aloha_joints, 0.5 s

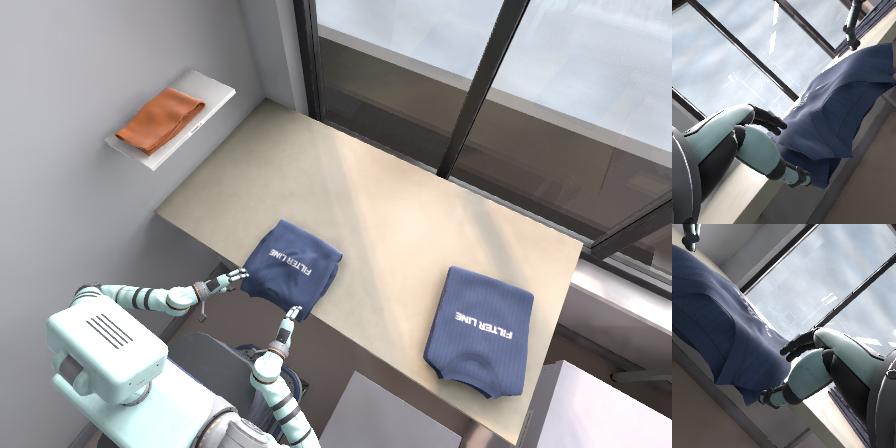R joints 7 38 -50 139 -20 -76 85, 380 -116 21, 58 8 -81, 80 12 58, 57, tips 12 5 105, 18 74 105, 3 74 105. L joints 8 51 -45 139 -15 -53 78, 384 122 21, 53 -24 -81, -74 34 -58, 67, tips 12 1 105, 18 -79 106, 4 -79 105. Torso joints 204. Base. Camera 276 -386 1151, 37 26 -89, 52 -85 -3
[0.140, 0.899, -0.794, 2.422, -0.254, -0.921, 1.367, 0.84, 0.012, 0.001, 0.105, 0.018, -0.079, 0.106, 0.004, -0.079, 0.105, 0.114, 0.660, -0.879, 2.419, -0.357, -1.329, 1.477, 0.70, 0.012, 0.005, 0.105, 0.018, 0.074, 0.105, 0.003, 0.074, 0.105, 0.204, 0.000, 0.000, 0.000]

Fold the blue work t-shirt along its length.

[0.223, 0.899, -0.809, 2.400, -0.072, -1.000, 1.329, 1.00, 0.013, 0.009, 0.104, 0.018, -0.088, 0.105, 0.003, -0.087, 0.105, 0.150, 0.627, -0.836, 2.397, -0.199, -1.379, 1.421, 0.95, 0.012, -0.005, 0.105, 0.018, 0.084, 0.106, 0.003, 0.084, 0.106, 0.204, 0.000, 0.000, 0.000]
